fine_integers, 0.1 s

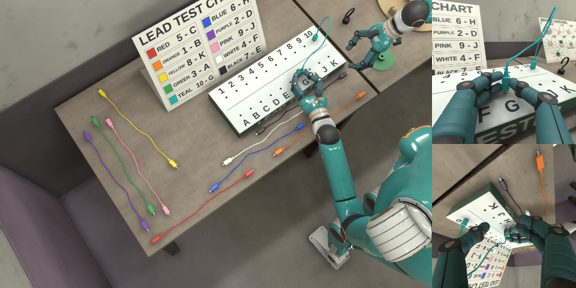R 495 -129 137, 23 44 -87, -88 47 0, 49, tips 0 -33 145, 12 33 147, -12 33 146. L 558 17 76, 94 -34 -7, -34 -94 -4, 8, tips 0 16 144, 12 -10 146, -12 -9 146. Base. Camera 176 637 1351, 26 -18 -95, -59 -81 0
49500,-12909,13686,-13704,22934,3691,4914,0,-3341,14510,1152,3289,14657,-1151,3276,14637,55828,1685,7640,21185,-4153,19883,820,0,1584,14445,1151,-972,14614,-1151,-922,14621,0,0,0

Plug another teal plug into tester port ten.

49519,-12924,13672,-13704,22935,3693,4967,0,-3370,14514,1152,3256,14660,-1151,3241,14639,55799,1643,7201,21210,-4157,19856,0,0,279,13924,1152,182,14124,-1151,118,14176,4,20,0
